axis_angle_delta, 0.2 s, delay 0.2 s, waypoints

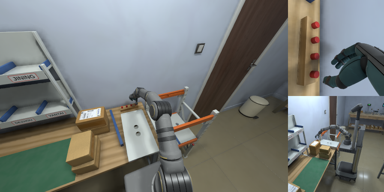R 700 -7 101, 25 -29 -93, 75 67 0, 30, tips 13 18 105, 18 61 105, 3 61 105. Base. Camera 21 131 711, 73 -26 -63, -33 -94 0

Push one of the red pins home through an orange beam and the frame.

position: 0.2 -0.4 -2.3; gripper: 3.0; thumb: 0.0 0.0 0.0; index: 0.0 0.0 0.0; middle: 0.0 0.0 0.0
base: 0.0 0.0 0.0
